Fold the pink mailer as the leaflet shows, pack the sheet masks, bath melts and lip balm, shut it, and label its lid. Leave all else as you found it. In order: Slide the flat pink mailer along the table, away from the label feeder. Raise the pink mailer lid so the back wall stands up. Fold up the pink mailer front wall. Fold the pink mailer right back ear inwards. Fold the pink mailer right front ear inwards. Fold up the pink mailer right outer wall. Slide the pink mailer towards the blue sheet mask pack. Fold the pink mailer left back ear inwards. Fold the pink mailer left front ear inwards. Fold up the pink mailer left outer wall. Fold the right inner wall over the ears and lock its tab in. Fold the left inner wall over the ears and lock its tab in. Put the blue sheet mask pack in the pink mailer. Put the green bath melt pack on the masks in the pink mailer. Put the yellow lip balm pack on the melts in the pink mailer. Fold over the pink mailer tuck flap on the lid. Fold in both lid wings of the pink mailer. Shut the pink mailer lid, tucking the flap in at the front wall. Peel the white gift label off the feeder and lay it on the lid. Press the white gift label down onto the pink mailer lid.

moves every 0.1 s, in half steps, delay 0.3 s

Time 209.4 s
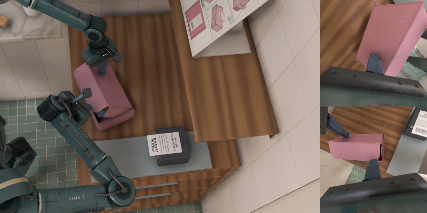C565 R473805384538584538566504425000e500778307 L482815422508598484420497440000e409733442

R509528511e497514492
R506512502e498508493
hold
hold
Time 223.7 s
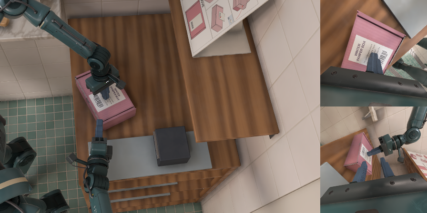C565 R481812372496520598511403521040e497762255 L484830405509598485423497436000e417741436

L490526494e507506495
L498520499e509504492
Le503500497
hold
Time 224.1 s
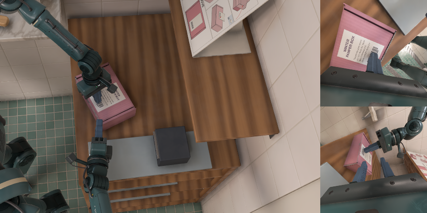C565 R481812372496520598511403521040e497762255 L478831402509598485423497436000e415739438

hold
hold
L499482502
L498460506502500501540
L491450529
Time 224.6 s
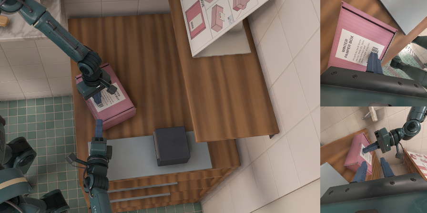C565 R481812372496520598511403521040e497763255 L478832401509598485423497436000e415738437

L477456554500500500500
R500500500 L469462573
L465464581e441480539
L465466581e440478533
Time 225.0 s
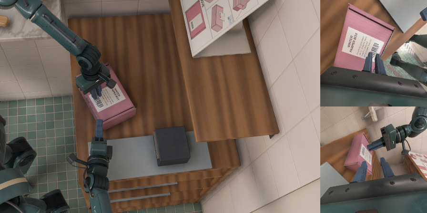C565 R481812372496520598511403520040e497763255 L476825406509599486423497436014e413735439

L465466581
L464468582
L468468578
L480480548
